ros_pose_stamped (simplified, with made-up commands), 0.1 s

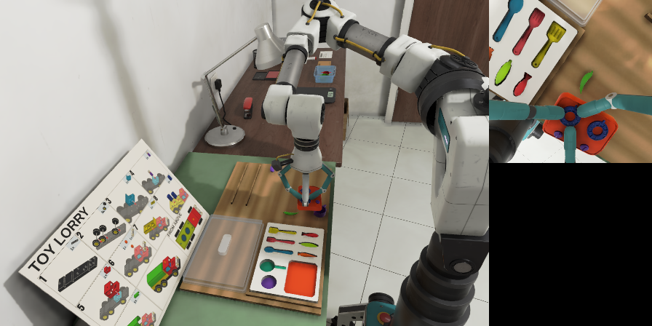R 357 -70 51, 0 -1 -100, 15 -99 1, 20, tips 0 -15 166, 15 8 168, -15 8 168. Camera 255 610 699, 30 -76 -58, -95 -30 -9
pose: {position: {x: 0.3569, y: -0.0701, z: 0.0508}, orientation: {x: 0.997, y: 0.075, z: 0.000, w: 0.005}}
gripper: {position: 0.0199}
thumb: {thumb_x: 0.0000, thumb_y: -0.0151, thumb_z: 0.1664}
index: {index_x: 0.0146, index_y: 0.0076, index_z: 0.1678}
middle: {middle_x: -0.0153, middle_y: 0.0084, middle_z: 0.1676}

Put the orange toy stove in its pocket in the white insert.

pose: {position: {x: 0.3506, y: 0.0075, z: 0.0529}, orientation: {x: 0.998, y: 0.057, z: 0.002, w: -0.001}}
gripper: {position: 0.0049}
thumb: {thumb_x: 0.0000, thumb_y: -0.0127, thumb_z: 0.1647}
index: {index_x: 0.0096, index_y: 0.0058, index_z: 0.1657}
middle: {middle_x: -0.0104, middle_y: 0.0065, middle_z: 0.1656}
